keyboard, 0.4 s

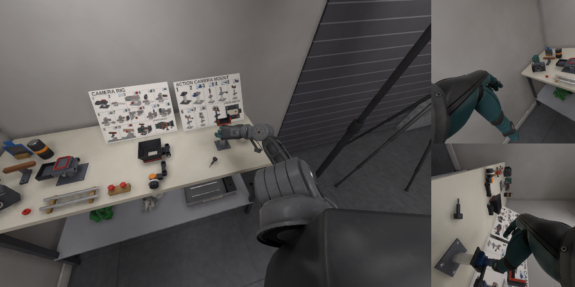R 43 567 616, -24 59 77, -97 -12 -21, 40, tips 16 11 124, 15 87 126, 6 44 74, -10 40 66. L -476 295 -128, -12 98 16, 98 14 -12, 96, tips 15 12 123, 21 -106 124, 4 -106 125, -13 -107 122. Base. Head -86 46. Camera 1571, 0 72 69, 100 0 0

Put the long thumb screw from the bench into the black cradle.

R> a17 f45 s16 k24 e12 x12 thumb 0 3 0 index 0 -6 0
